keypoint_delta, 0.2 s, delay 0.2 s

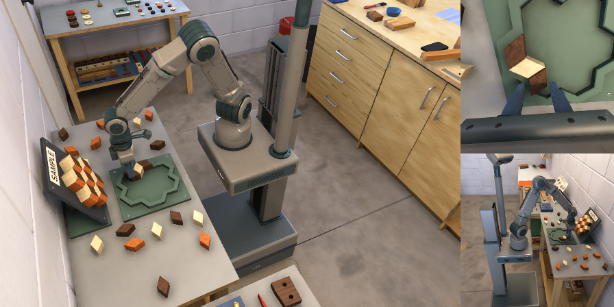R -341 932 839, 0 100 0, 42 0 -91, 42. Base. Camera 993, 1 71 70, 100 -2 0

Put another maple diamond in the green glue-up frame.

R467485511487500491514500508 B500500500
